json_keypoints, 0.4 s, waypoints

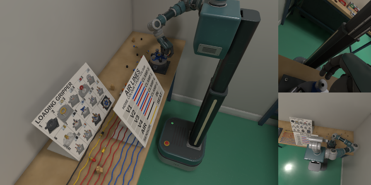R 282 -183 121, 1 0 -100, -97 23 -1, 33, tips 15 22 124, 24 70 125, 6 71 125, -10 40 61, -22 40 55. Base. Camera 95 901 884, 23 -64 -73, -94 -34 0
{"arm": {"points": [280.7, -183.8, 240.5, 307.8, -189.6, 120.8, 255.8, -177.2, 120.3], "thumb": [15.0, 22.4, 124.1], "index": [24.3, 70.3, 125.0], "middle": [6.4, 71.4, 124.9], "ring": [-9.6, 40.3, 61.0], "little": [-22.1, 39.6, 55.3]}, "base": [0.0, 0.0, 0.000]}

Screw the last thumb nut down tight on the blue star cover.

{"arm": {"points": [279.8, -184.1, 240.0, 306.4, -184.2, 120.1, 253.9, -183.9, 119.9], "thumb": [15.2, 22.4, 124.2], "index": [24.3, 70.6, 125.1], "middle": [6.1, 70.5, 125.0], "ring": [-9.6, 40.3, 63.6], "little": [-21.0, 39.5, 57.6]}, "base": [0.1, 0.0, 0.000]}
